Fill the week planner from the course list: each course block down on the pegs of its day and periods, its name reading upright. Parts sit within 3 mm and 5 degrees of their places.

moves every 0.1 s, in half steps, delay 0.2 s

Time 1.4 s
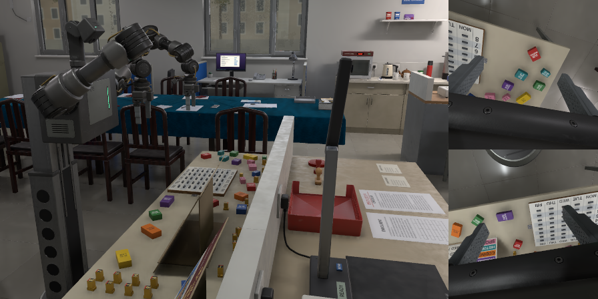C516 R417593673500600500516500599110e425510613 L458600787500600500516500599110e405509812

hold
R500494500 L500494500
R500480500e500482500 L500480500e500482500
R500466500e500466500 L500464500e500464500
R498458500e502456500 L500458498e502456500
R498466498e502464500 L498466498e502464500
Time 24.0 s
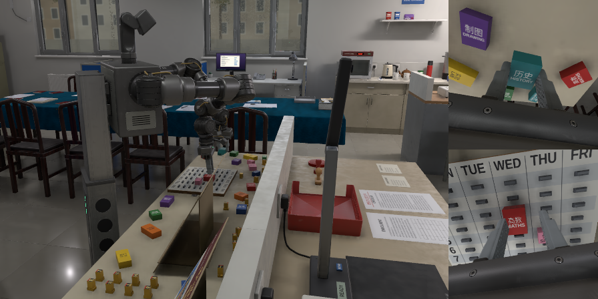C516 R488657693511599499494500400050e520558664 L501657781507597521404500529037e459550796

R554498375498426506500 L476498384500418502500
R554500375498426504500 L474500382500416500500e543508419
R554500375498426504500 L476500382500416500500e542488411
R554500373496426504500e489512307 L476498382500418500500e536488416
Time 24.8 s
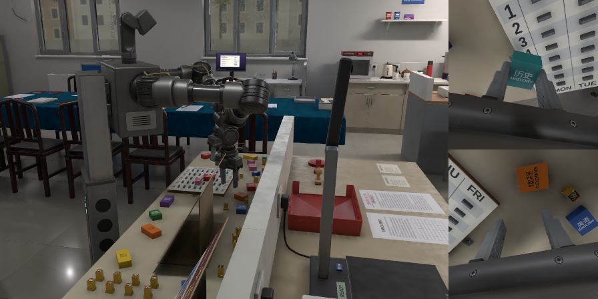C516 R509656644502600503580500440054e528555598 L491656735484597516431500427037e473553768

R540514406496444502500 L484516415498440500500
R531518432496460500500 L490518439498458500500
R519516459498474500500 L494518464500474500500e501518482
R509510483 L497510484500488500500e503502486
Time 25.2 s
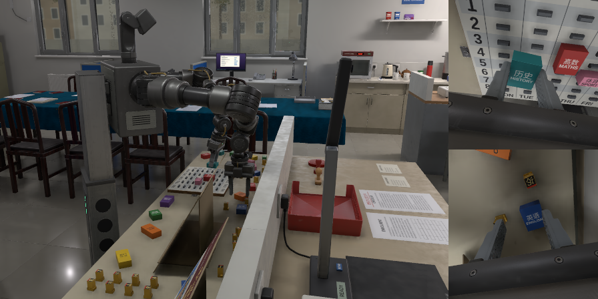C516 R518658623500600501597501478054e518557572 L487658716478597507471500404037e476559758

R504502494498496500500 L498504496
hold
hold
hold
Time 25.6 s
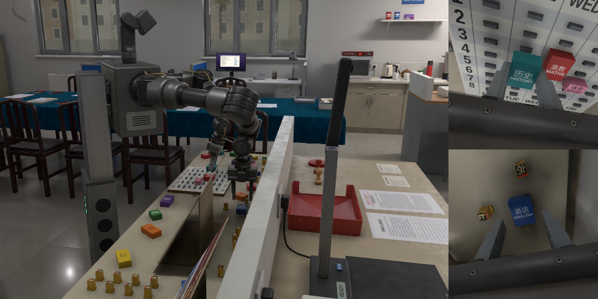C516 R520660619500600500599500486054e515558568 L487659713478597505479500402037e476561755

R498512502 L500504500500498502500
R496524502500498500500 L500510502500498504500
R496534502 L500520502
R498536502 L502526502
R500536500 L500526500
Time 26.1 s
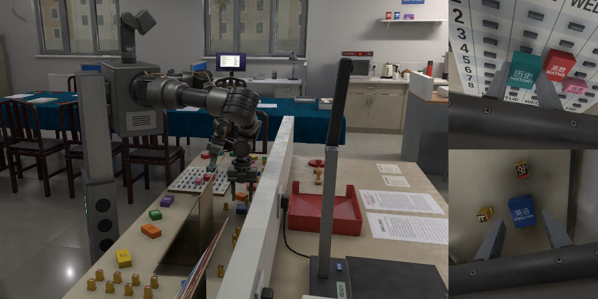C516 R519662619500600500599500486054e516559569 L487660713477597505480500402037e476562755

R500532500 L500522500
R500524500 L500518500
R498514502 L500514500
R498508500 L500510500
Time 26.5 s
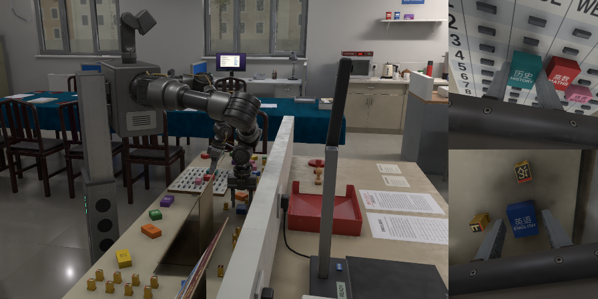C516 R519669619500600499599500486054e516563571 L487665713476597504479499402037e476565753

R500504500500500498474 L498506500502500500510
L498504500502500500509
hold
hold
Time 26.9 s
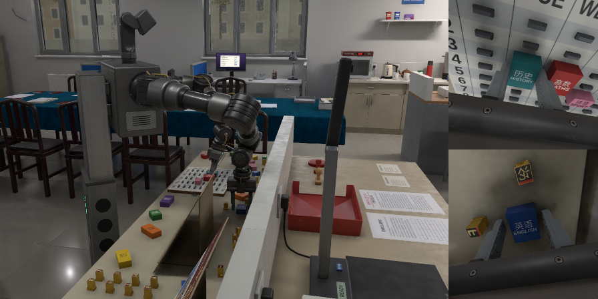C516 R519671620500600500599500486054e516565571 L487667713476597505480500402037e476567753

hold
hold
R498498500 L500498500
R500488500 L500490502
R500476500 L500480502
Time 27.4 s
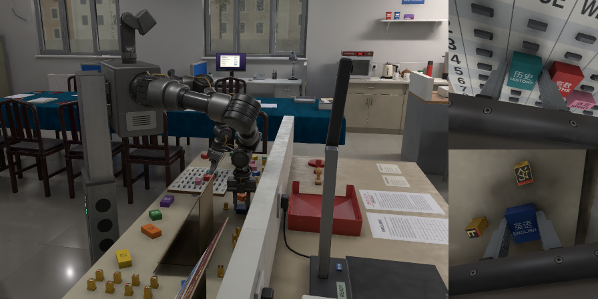C516 R519671620500600500599500486037e516565571 L487668713476597505480500402046e476567752

R500454500e499466490 L500464500
R496440506500502502500 L500454504500498500500
R492440528500512502500 L507454522498490498500
R484452557500524500500 L513466549498480494508
